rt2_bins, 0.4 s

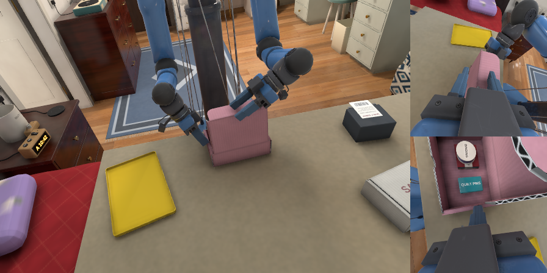R 546 -111 90, 22 45 -87, 96 8 29, 0. L 588 10 231, 2 -83 -56, -99 -8 8, 45. Base. Camera 1227 -103 716, -75 0 -66, 12 98 -14

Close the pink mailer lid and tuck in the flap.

0 128 128 124 128 128 128 255 90 123 109 157 100 124 132 128 128 128
